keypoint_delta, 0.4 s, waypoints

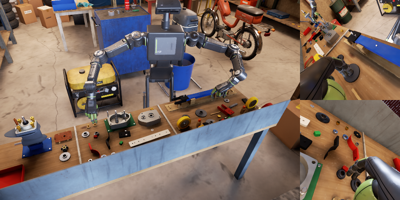R -354 998 1012, 1 100 0, 8 0 -100, 52, tips 15 14 124, 23 80 125, 6 80 125, -10 40 66, -22 39 60. L 520 957 1212, 0 100 1, 100 0 7, 67, tips 15 -6 125, 24 -87 126, 6 -87 125, -10 -41 66, -21 -39 59. Base. Camera 1089, 1 64 77, 100 -1 0

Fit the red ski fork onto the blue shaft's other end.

R500500500500500504500500495t500500500i500500500m500500500r500500500l500500500 L584522486494500535506500460t500500500i500499500m500500500r500500500l500500500
